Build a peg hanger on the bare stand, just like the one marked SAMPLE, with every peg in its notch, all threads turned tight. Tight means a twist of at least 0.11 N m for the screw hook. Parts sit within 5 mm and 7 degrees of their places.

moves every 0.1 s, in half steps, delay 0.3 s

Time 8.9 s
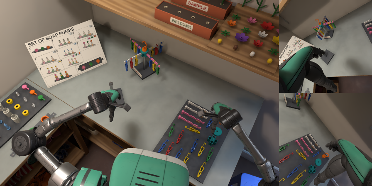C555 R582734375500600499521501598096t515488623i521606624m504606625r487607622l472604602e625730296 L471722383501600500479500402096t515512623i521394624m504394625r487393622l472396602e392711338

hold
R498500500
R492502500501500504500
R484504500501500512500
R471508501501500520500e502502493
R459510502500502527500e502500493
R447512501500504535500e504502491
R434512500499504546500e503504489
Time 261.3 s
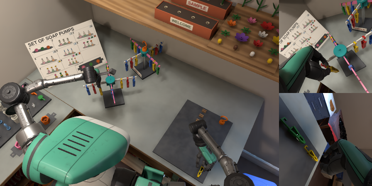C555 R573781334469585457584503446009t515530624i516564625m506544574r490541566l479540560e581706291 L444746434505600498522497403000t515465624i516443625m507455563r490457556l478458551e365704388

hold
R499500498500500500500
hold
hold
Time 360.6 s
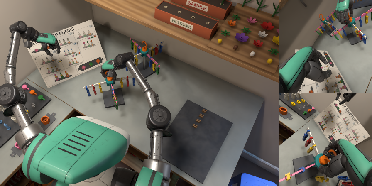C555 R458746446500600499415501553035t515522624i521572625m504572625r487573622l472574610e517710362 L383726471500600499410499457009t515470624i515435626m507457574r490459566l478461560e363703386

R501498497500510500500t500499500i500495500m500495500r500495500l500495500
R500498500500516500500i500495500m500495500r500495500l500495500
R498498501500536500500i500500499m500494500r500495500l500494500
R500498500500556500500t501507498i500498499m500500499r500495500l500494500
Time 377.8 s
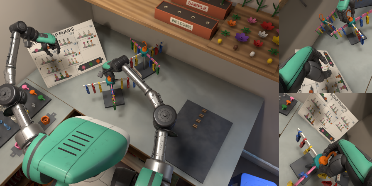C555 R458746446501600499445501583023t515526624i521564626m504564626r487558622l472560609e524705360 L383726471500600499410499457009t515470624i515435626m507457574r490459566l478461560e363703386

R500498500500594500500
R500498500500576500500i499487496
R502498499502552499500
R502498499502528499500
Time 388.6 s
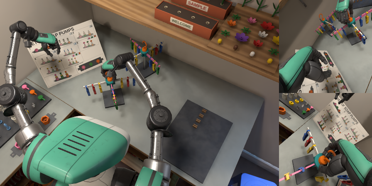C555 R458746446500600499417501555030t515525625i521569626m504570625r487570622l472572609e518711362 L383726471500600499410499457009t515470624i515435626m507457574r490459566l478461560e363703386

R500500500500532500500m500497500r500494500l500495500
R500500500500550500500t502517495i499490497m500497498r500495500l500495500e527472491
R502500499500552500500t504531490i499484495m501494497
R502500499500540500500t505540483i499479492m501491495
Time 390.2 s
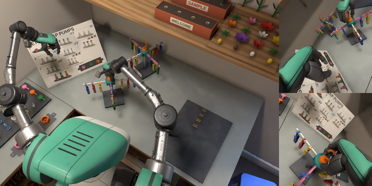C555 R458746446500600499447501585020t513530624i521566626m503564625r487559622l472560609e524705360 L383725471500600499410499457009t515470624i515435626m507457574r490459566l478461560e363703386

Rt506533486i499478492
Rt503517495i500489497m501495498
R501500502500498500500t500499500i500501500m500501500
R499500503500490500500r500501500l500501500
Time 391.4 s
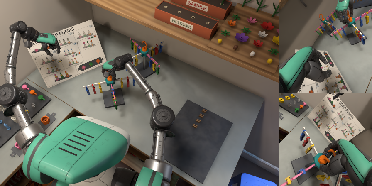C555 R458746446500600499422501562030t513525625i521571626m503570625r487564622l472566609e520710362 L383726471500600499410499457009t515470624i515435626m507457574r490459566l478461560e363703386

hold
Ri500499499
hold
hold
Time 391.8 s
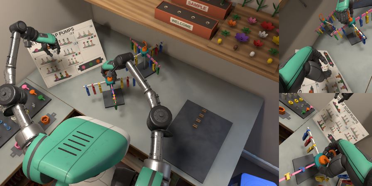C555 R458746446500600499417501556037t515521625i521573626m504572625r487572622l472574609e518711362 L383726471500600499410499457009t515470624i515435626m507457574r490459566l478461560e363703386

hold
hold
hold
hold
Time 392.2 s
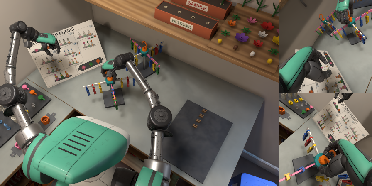C555 R458746446501600499417501556035t515521625i521572625m504572625r487572622l472574609e518711362 L383726471500600499410499457009t515470624i515435626m507457574r490459566l478461560e363703386

hold
hold
Rt500504500i500497500m500496500r500496500l500496500
R500498500500502500500t500506500i500496500m500495500r500495500l500495500
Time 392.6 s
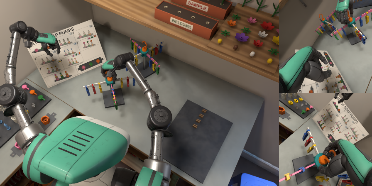C555 R458746446501600499417501556035t515521625i521572625m504572625r487572622l472574609e518711362 L383726471500600499410499457009t515470624i515435626m507457574r490459566l478461560e363703386

R499498498502506499500m500495500r500495500l500495500
R499498498502508499500t500505500i500496500m500495500r500494500l501495500
R499498498501510502500t500502500i500496500m500495500r500494500l501495500
R498498501501514502500t500501500i500501500m499500500r500496500
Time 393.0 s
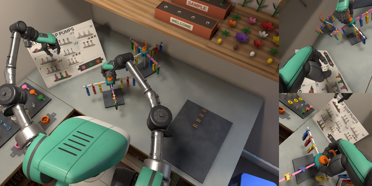C555 R458746446500600499417501556030t515524625i521570625m504569625r487569622l472571609e518711362 L383726471500600499410499457009t515470624i515435626m507457574r490459566l478461560e363703386

R500498500500532500500t501514496i500495499m500498499l500498500e520480492
R499498498500554500500t503528490i500489497m500495497
R499498496500570500500t505536484i499482494m501490496
R497498499500578500500t505533486
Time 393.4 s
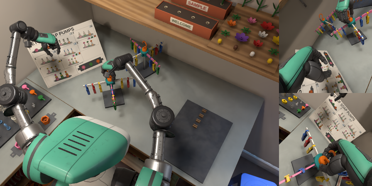C555 R458746446500600500423500564025t515526625i521568625m504566626r487563622l473565609e521710362 L383726471500600499410499457009t515470624i515435626m507457574r490459566l478461560e363703386

R498498501500574500500t506532486i498479493m501488496r500499500l500498500e485476500
R498498501500564500500i499479493e480496504
R498498501500552500500t507532486l500499500
R500498500500542500500r500499500
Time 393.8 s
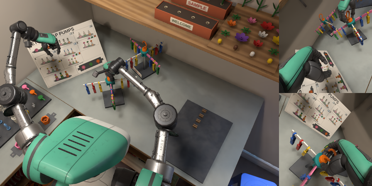C555 R458746446501600500463501593020t513532623i521568625m504566625r487563622l473565609e524703360 L383726471500600499410499457009t515470624i515435626m507457574r490459566l478461560e363703386

R500496500500538500500e477500503
R500498500500538500500
R500498500500538500500t509532486e470506506
R500498500500536500500
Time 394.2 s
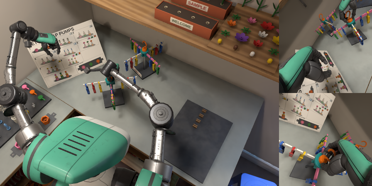C555 R458746446500600500496500600020t512531624i522567625m504565625r487561622l473563609e520702360 L383726471500600499410499457009t515470624i515435626m507457574r490459566l478461560e363703386

R500498500500536500500
R500498500500538500500
R501498502499538498500
R501498502499536498500
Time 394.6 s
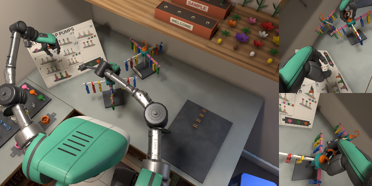C555 R458746446500600500522500598020t513531624i522567625m505565625r487561622l472563609e515703361 L383726471500600499410499457009t515470624i515435626m507457574r490459566l478461560e363703386

R501498502500528500500t510533485m500489495
R503498501500518500500
R502498499500510500500
hold
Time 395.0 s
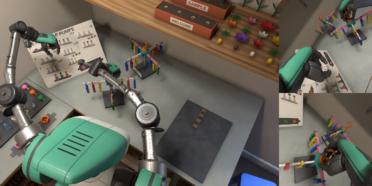C555 R458746446501600500546499589020t512531624i523566625m505565626r487561622l472563609e507703361 L383726471500600499410499457009t515470624i515435626m507457574r490459566l478461560e363703386

hold
hold
Rt511533485
hold
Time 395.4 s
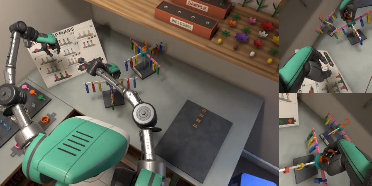C555 R458746446500600500551500586020t513531624i523566625m504565625r487561622l473563609e504703361 L383726471500600499410499457009t515470624i515435626m507457574r490459566l478461560e363703386

hold
hold
hold
hold
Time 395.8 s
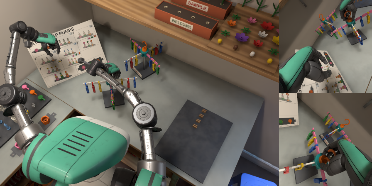C555 R458746446501600500551499586020t514530624i523566625m504565625r487561622l473563609e504703361 L383726471500600499410499457009t515470624i515435626m507457574r490459566l478461560e363703386

hold
hold
hold
hold
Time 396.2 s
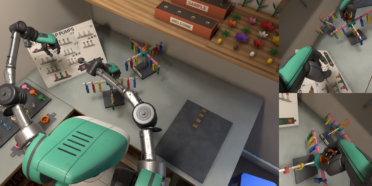C555 R458746446501600500551499586020t515530624i523566625m504565625r487561622l473563609e504703361 L383726471500600499410499457009t515470624i515435626m507457574r490459566l478461560e363703386

hold
hold
hold
hold
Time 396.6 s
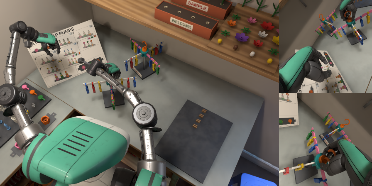C555 R458746446501600500551499586020t515530624i523566625m504565625r487561622l473563609e504703361 L383726471500600499410499457009t515470624i515435626m507457574r490459566l478461560e363703386

R501498502500500500500
R501498502500494500500
R500498500500486500500t511534485
R500498500502476499500
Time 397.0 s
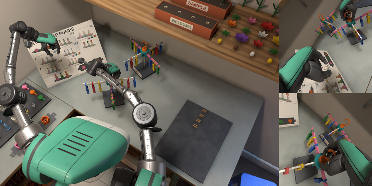C555 R458746446501600500551499586020t515530624i523566625m504565625r487561622l473563609e504703361 L383726471500600499410499457009t515470624i515435626m507457574r490459566l478461560e363703386

R500500500502470499500
R500500500500472500500
R500500500500480500500t506533485i498480492m500491496e523496497
R498500501500488500500
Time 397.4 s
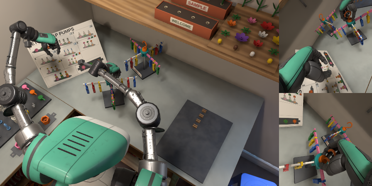C555 R458746446501600501540499592020t517530624i522566625m504564625r487561622l473563609e507703361 L383726471500600499410499457009t515470624i515435626m507457574r490459566l478461560e363703386

hold
hold
Rt502532486m501492497
hold
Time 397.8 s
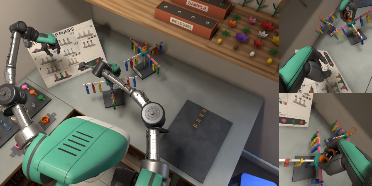C555 R459746446501600501528499596019t520531624i522567625m503563624r487561622l473563609e512702361 L383726471500600499410499457009t515470624i515435626m507457574r490459566l478461560e363703386

hold
hold
Rt501532486
hold
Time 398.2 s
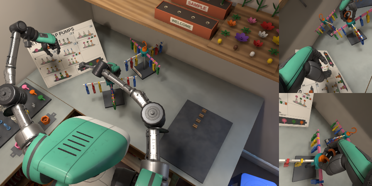C555 R459746446501600500528499596019t520531624i521567625m504563625r487561622l473563609e512702361 L383726471500600499410499457009t515470624i515435626m507457574r490459566l478461560e363703386

hold
R500498500
Rt500532486
hold
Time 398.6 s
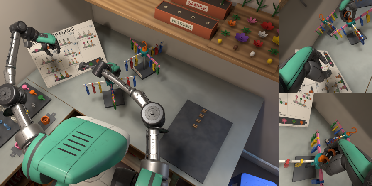C555 R458746446501600500528499596019t519531624i521567625m504564625r487561622l473563609e512702361 L383726471500600499410499457009t515470624i515435626m507457574r490459566l478461560e363703386

Rt499529488i499481493m501492497
Rt500514496i499491498m500496499
Rt501500500i500501500m500500499
Rt501499500m500501500r500501500l500501500
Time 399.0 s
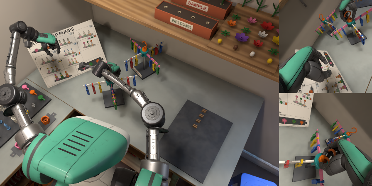C555 R458746446501600500528499596020t519531624i521567625m504564625r487561622l473563609e512702361 L383726471500600499410499457009t515470624i515435626m507457574r490459566l478461560e363703386

Rt501499500i500502500m500502500r500502500l500502500
Rt500499500i500502500m500502500r500503500l500503500
Rt500497500i500504500m500504500r500505500l500505500
Rt498489499i500509500m500509500r500511500l500512500
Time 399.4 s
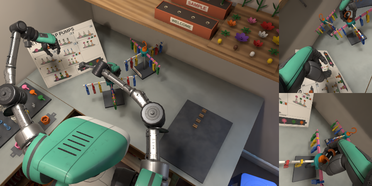C555 R459746446501600501528499596024t519528624i522569625m503565625r487561622l472564609e512702361 L383726471500600499410499457009t515470624i515435626m507457574r490459566l478461560e363703386

Rt497488499i500509500m500510500r500511500l500513500
Rt497491500i500506500r500511500l500510500
Rt498497500i499500500
Rm501501500
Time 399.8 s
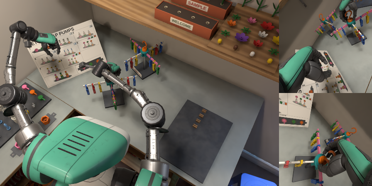C555 R459746446501600501528499596037t518522624i522575625m503572625r487570622l472573609e512702361 L383726471500600499410499457009t515470624i515435626m507457574r490459566l478461560e363703386

Rt499501500
hold
hold
hold
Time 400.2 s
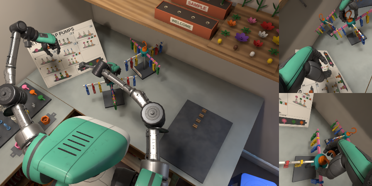C555 R458746446501600501528499596046t516516624i521577625m504577625r487578622l472579609e512702361 L383726471500600499410499457009t515470624i515435626m507457574r490459566l478461560e363703386

hold
hold
hold
hold
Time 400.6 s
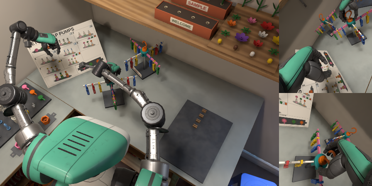C555 R458746446501600501528499596045t515516624i521577625m504577625r487578622l472579609e512702361 L383726471500600499410499457009t515470624i515435626m507457574r490459566l478461560e363703386

R500500500500490500500t500502500i500498500m500498500r500497500l500498500
R500500500498476501500t500505500i500495500m500495500r500495500l500495500
R500500500498454501500r500495500
R502500499500436500500i500498500m500499500
R502500499501424502500t501514497i500493498m500497499e552520496
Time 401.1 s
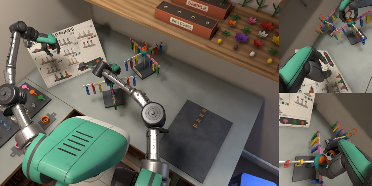C555 R458746446501600501524499597044t515517624i521576625m504576625r487577622l472579609e513702361 L383726471500600499410499457009t515470624i515435626m507457574r490459566l478461560e363703386

R502500499501426502500t500502500i500498500m500499500
R502498499501442502500t500509498i500494499m500496499
R502500499500464500500t499494502i500503501m500501501
R500500500500482500500
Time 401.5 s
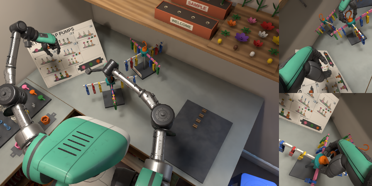C555 R458746446501600500479501598029t516526623i521570624m504572625r487573622l472575609e521706361 L383726471500600499410499457009t515470624i515435626m507457574r490459566l478461560e363703386

Rt499493502
R500498500t500497500
Rt500500499
hold
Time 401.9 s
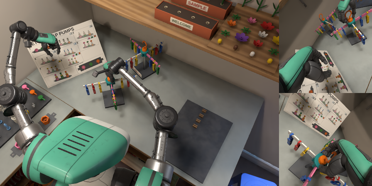C555 R458747446501600500457501590032t515524624i521571625m504571625r487573622l472575609e524709361 L383726471500600499410499457009t515470624i515435626m507457574r490459566l478461560e363703386

hold
hold
hold
hold
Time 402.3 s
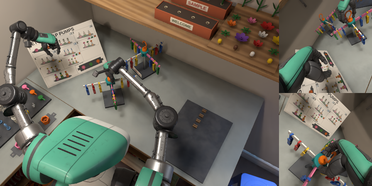C555 R458746446500600500457500590035t515522624i521572625m504572625r487573622l472575609e524709361 L383726471500600499410499457009t515470624i515435626m507457574r490459566l478461560e363703386

hold
hold
hold
hold
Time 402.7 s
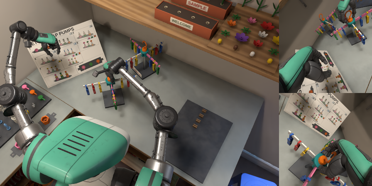C555 R458746446500600500457500590035t515522624i521572625m504572625r487573622l472575609e524709361 L383726471500600499410499457009t515470624i515435626m507457574r490459566l478461560e363703386

hold
R499500498500502500500t500503500i500496500m500496500r500496500l500496500
Rt500504500i500495500m500495500r500494500l500495500
R499498498500504500500m500495500l500495500
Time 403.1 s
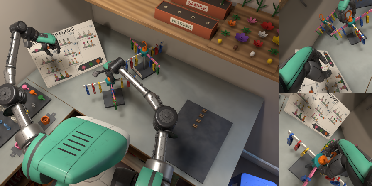C555 R458746446500600500457500590035t515522624i521572625m504572625r487573622l472575609e524709361 L383726471500600499410499457009t515470624i515435626m507457574r490459566l478461560e363703386

R500498500500508500500t500503501i500495500m500495500r500494500l500495500
R499498498500508500500t500503501i500495500m500495500r500494500l500495500
R499498498500510500500t500504500i501500500m500494500r500494500l500495500
R499500498500514500500t500499500i500501500m500494500r500494500l500494500
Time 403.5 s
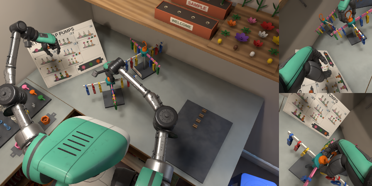C555 R458746446500600500459500591027t515525624i521568625m504567626r487567622l472570609e524709361 L383726471500600499410499457009t515470624i515435626m507457574r490459566l478461560e363703386

R499500498500520500500t501515496i500492498m500497498
R499500498500528500500t503527490i499484495m500494496r500498500
R499500498500532500500t504537485i499480493m500491495
R500498500500534500500t504527490i499484495m500491496e483480500
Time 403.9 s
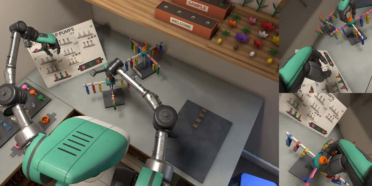C555 R458746446500600500467500594025t515525625i521567626m504563627r487560622l472563609e524708361 L383726471500600499410499457009t515470624i515435626m507457574r490459566l478461560e363703386

R501496502500534500500t505524492
R501496502500534500500t507525491
R501498502500534500500t508529489i499482494m501489496
R502498499500528500500t510533486i499481493m501489495
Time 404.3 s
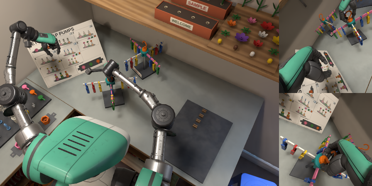C555 R458746446500600500489500599020t512530624i521566626m504565625r487559622l472561609e522706361 L383726471500600499410499457009t515470624i515435626m507457574r490459566l478461560e363703386

R502498499501518497500t511534485i498480493m501488495
Rt513534486
R502498499500504500500
hold
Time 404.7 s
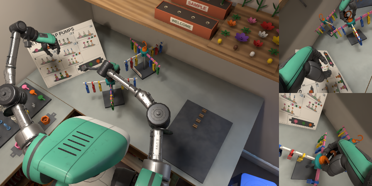C555 R458746446500600500509500600020t509530623i522565625m504565625r487559622l472561609e518704361 L383726471500600499410499457009t515470624i515435626m507457574r490459566l478461560e363703386

Rt514534485
hold
R500498500500500500500
Rt515534485i499479492
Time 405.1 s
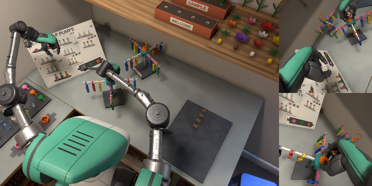C555 R458746446500600500511500599020t509530624i521565626m504565625r487559622l472561609e517703361 L383726471500600499410499457009t515470624i515435626m507457574r490459566l478461560e363703386

hold
hold
hold
Rt515534485
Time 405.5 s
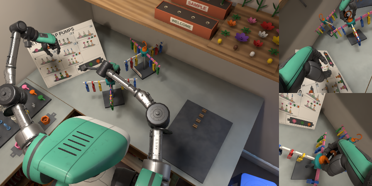C555 R458746446500600500511500599020t510530624i522565626m504565625r487559622l472561609e517703361 L383726471500600499410499457009t515470624i515435626m507457574r490459566l478461560e363703386

hold
hold
Rt515534485
hold
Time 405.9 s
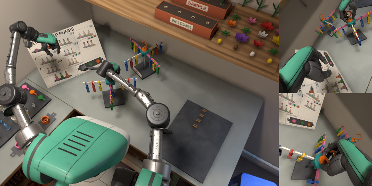C555 R458746446500600500511500599020t511530624i522565626m504565625r487559622l472561609e517703361 L383726471500600499410499457009t515470624i515435626m507457574r490459566l478461560e363703386

hold
hold
Rt507533485
hold
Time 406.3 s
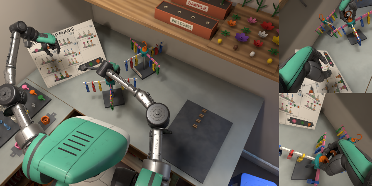C555 R458746446500600500511500599020t518530624i522565625m504565625r487559622l472561609e517703361 L383726471500600499410499457009t515470624i515435626m507457574r490459566l478461560e363703386

hold
R502500499500498500500
R502500499500492500500
R500500500500482500500
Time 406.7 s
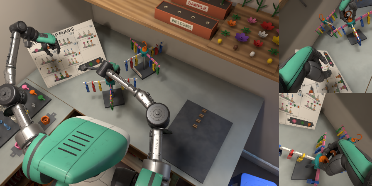C555 R458746446500600500511500599020t519530624i522565625m504565625r487559622l472561609e517703361 L383726471500600499410499457009t515470624i515435626m507457574r490459566l478461560e363703386

R500498500500476500500t505533486m500487495
R500498500500472500500
R500500500500472500500
R500498500500478500500t502532486m501489495
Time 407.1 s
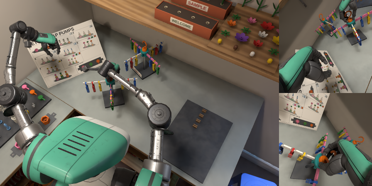C555 R458746446500600500501500600019t520530624i522565626m504564625r487559622l472561609e518704361 L383726471500600499410499457009t515470624i515435626m507457574r490459566l478461560e363703386

R499498498500486500500
Rt499532486
Rt498527489i498481493m501492496
R500498500
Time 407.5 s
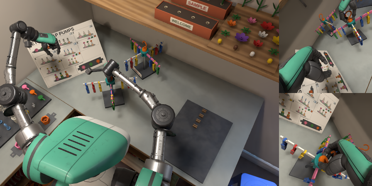C555 R458746446501600500484501599018t522530624i522565626m503562625r487559622l472561609e522706361 L383726471500600499410499457009t515470624i515435626m507457574r490459566l478461560e363703386

Rt498527489
Rt497527489
hold
Rt497529488m501490496
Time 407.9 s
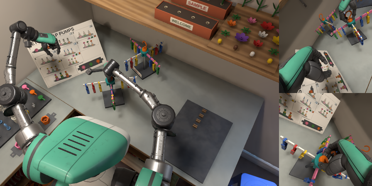C555 R458746446501600500483500598019t521530624i520565625m503563625r487559622l472561609e522706361 L383726471500600499410499457009t515470624i515435626m507457574r490459566l478461560e363703386

R500498500500498500500
hold
Rt499530488i500480493
Rt499531487m502488495
